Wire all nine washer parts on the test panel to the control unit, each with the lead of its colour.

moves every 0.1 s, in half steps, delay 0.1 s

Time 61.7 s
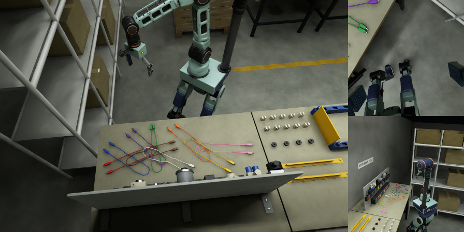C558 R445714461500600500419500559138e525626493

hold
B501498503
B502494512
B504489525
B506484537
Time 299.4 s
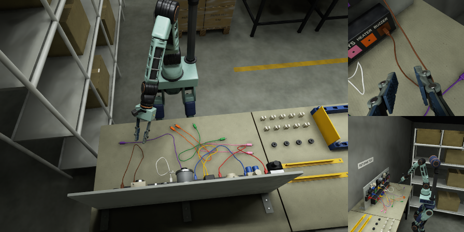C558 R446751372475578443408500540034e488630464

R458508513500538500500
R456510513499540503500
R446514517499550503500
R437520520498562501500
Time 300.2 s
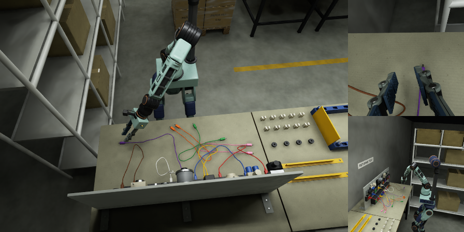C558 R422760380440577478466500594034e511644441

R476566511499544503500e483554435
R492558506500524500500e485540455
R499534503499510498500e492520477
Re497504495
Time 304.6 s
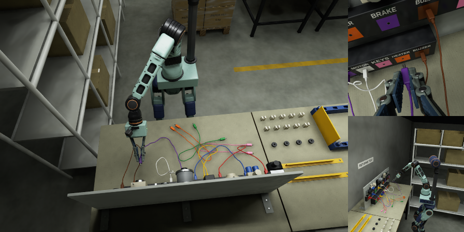C558 R451744339504578438400500493013e494641442

R517498438
R506498465
hold
hold
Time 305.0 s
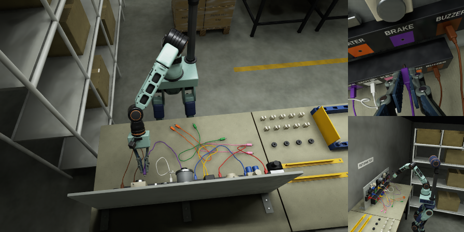C558 R455744328506578437400500491013e497647434

R498498501
R498500497
R497496481
R494494466
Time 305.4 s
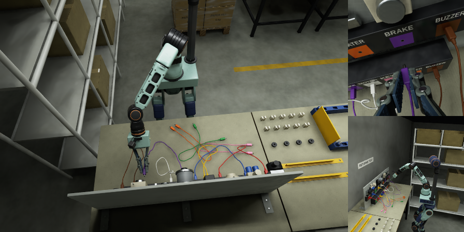C558 R455743327506577437400500491013e497647434

R494494458
R497498459
R499502462
R502504467
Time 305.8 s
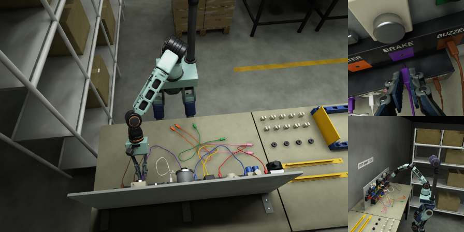C558 R453743318506578437400500491013e496651428

R502506474
R501506480
R501504480
R502500474
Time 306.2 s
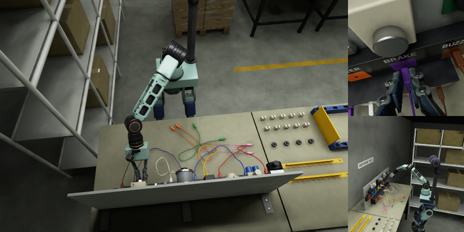C558 R454744313506577437400500491013e496655424

R502500467
R503500465e504524481
R502500467
hold
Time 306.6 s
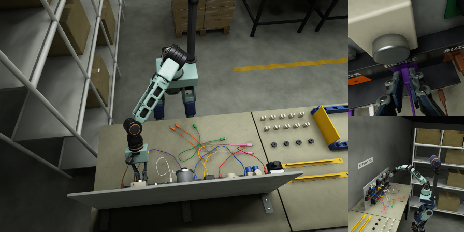C558 R454744311506579439400501491013e496659422

hold
R501500487
R499500503
R499500506
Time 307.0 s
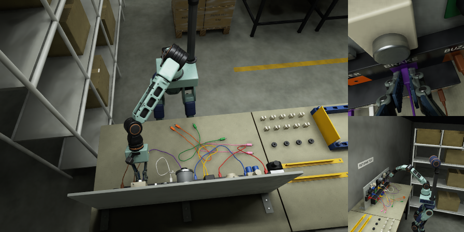C558 R454744311506578438400500491013e497658422

R499500506
hold
hold
R498498504500498500521
hold
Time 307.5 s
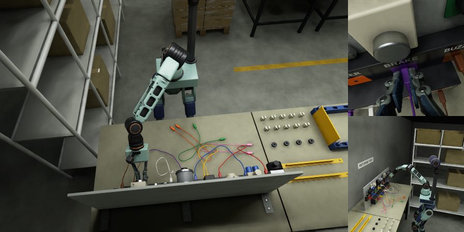C558 R454744311506577437400500491013e496657423

R499498503
hold
hold
hold
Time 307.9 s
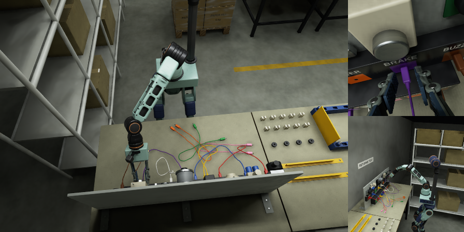C558 R454744312506577437400500491034e496657424

R499494513
R496482534
R496472555503508501500
R499468568507520500500
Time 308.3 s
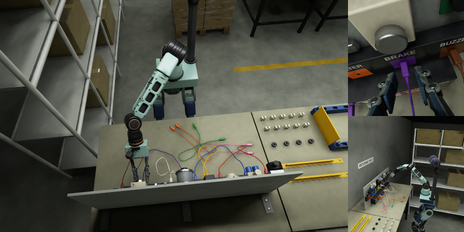C558 R453741317505577437400500491034e496654426

R510476570513532498500e560468547
R516486564518542498500e581488535
R523494557521550498500e592508523
R527498554519554497500e600526513
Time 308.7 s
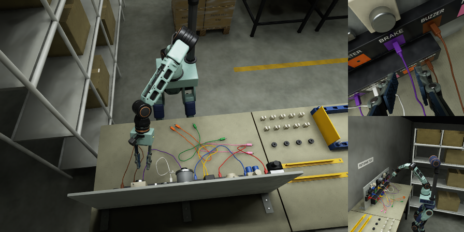C558 R456736332491583445402501518034e507647436

R533500553520558494500
R536502551521560491500
R538506549519562489500
R540510550518562488500
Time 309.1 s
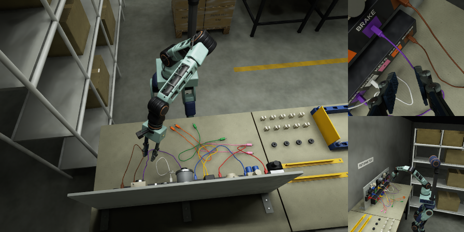C558 R463736343476590465419501558034e527653438

R544512548517562486500e545550485
R546514544513562484500e535544484
R548516543511564483500
R549516544509564484500
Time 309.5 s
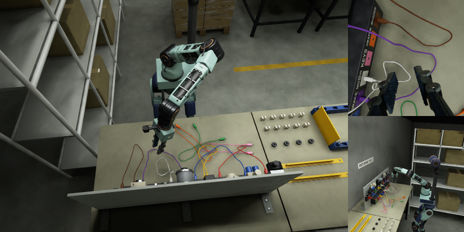C558 R472739353475596486454501589034e538663436

R550518546506564487500
R553518547504564488500e529524507
R554518548503564491500e535526513
R557518549501564494500e539524519
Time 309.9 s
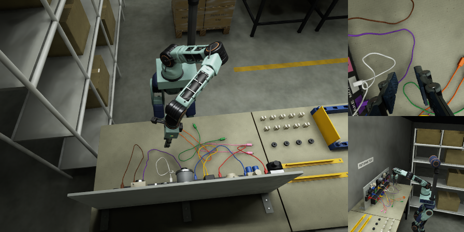C558 R483742364481598500502500600034e543668437

R559518552502564499500e545528528
R562520557503564505500e551536533
R568522563508562512500e555546536
R573524567513560516500e553554532
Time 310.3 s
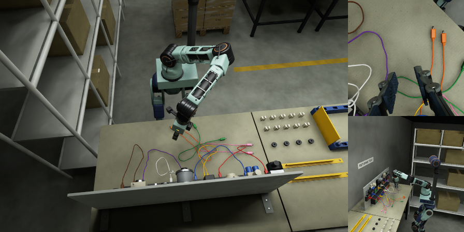C558 R497746376482598509548500588034e554675443

R579528572519556521500e548562528
R580532574525550524500e539564519
R579540575531542525500e527550511
R572548568532534522500e507514503
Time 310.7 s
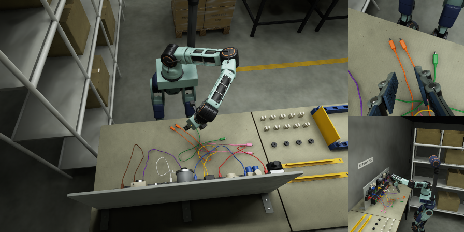C558 R514753392474591532579501561034e565688450

R557554553528524517500e494498492
R540560538524516511500e490506478
R524562522517512508500e494526473
R510560508511506505500
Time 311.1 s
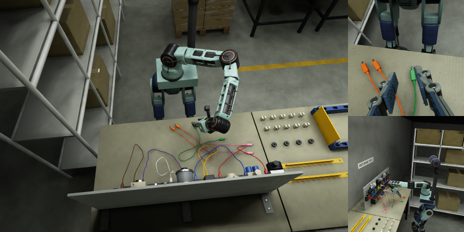C558 R526766402470579554588500548034e565691449

R501546502506502501500
R500520500
hold
hold
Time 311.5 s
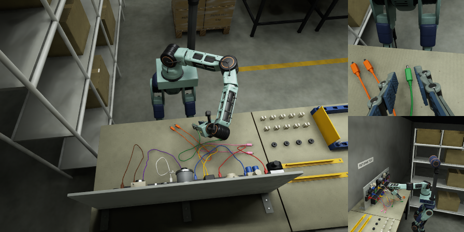C558 R526773403470576558589500546034e565697446

R500500500
R498502501
R496516508500504500500
R491532516500506500500
R491538516500508500500
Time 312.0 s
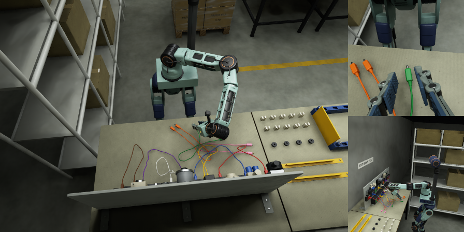C558 R526774404471576558589500545034e565697446

R495538511500506500500
R496536505500504500500
R499530503
R500516500
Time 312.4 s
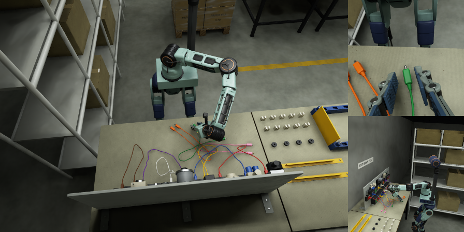C558 R524783406474576559591500541034e565701445

R500506500
hold
R500500500500500500466
hold
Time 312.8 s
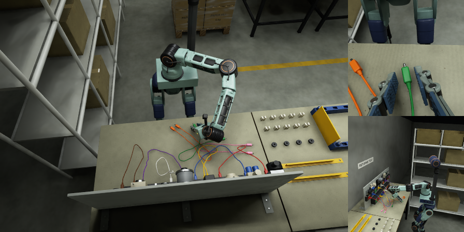C558 R524785406474576559591500541034e565702444

hold
hold
hold
hold
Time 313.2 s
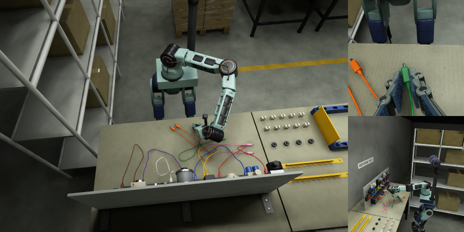C558 R524785406474576559591500541013e565702444

hold
hold
R500470500500498500500e503490508
R500440500500490500500
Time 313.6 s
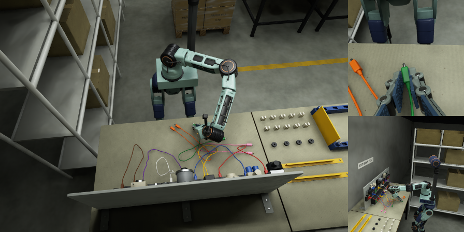C558 R524785406474576559591500541013e565702444

R500418500499468498500
R501410497500446500500
R505412489499436503500
R511420483499432503500e517460573
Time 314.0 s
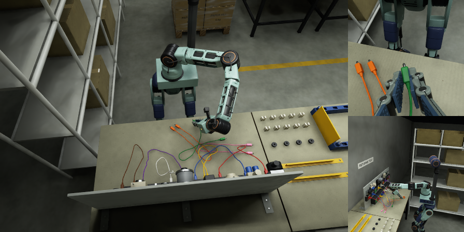C558 R524769406462577551580499560013e568692453

R516432477501434502500e513466570
R522442471501436502500e507468565
R528454462500436500500e503470558
R533464456500434500500e502474557
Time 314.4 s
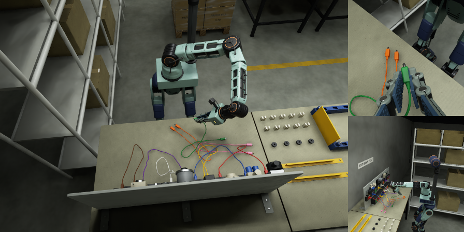C558 R528753401441577526541500591013e570683469

R536474452500432500500
R539484450500432500500
R541492449499432498500
R542498448497432499500
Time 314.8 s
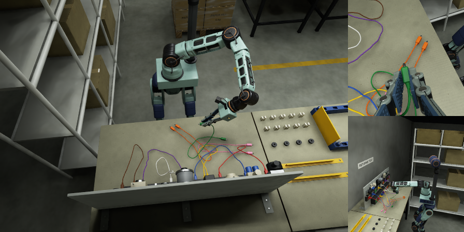C558 R535747390436577495491499600013e570677480

R542502448497434499500
R542504448499432498500
R542508448500432500500
R543508445499432498500
